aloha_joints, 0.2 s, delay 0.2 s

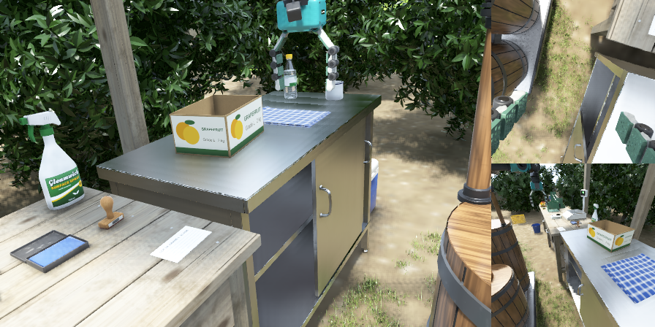R joints -118 12 81 -1 90 114, -56 476 1180, 2 0 -100, -7 100 0, 96. Camera -770 135 1326, 76 54 -36, 55 -83 -9
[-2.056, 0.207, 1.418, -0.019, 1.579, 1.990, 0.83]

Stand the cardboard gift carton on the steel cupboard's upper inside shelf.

[-1.934, 0.278, 1.430, -0.116, 1.573, 1.601, 0.45]
